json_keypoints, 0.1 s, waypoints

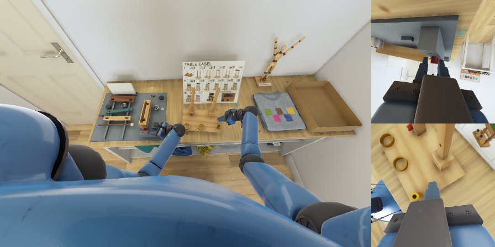R 605 -116 796, 14 60 -79, 97 -23 0, 0. L 419 300 808, 9 81 -57, -99 11 0, 27. Base. Camera 94 14 1593, 47 10 -88, 21 -98 0
{"right": {"points": [587.7, -187.0, 890.6, 594.9, -113.3, 795.6, 614.3, -117.8, 795.6]}, "left": {"points": [407.4, 202.4, 876.8, 395.1, 302.9, 808.1, 442.0, 297.4, 808.0]}, "base": [0.0, 0.0, 0.000]}

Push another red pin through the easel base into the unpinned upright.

{"right": {"points": [587.7, -186.9, 890.6, 594.7, -113.2, 795.6, 614.4, -117.8, 795.6]}, "left": {"points": [407.8, 202.5, 877.4, 408.3, 301.2, 808.4, 428.5, 299.0, 808.4]}, "base": [-0.2, 0.4, 0.000]}
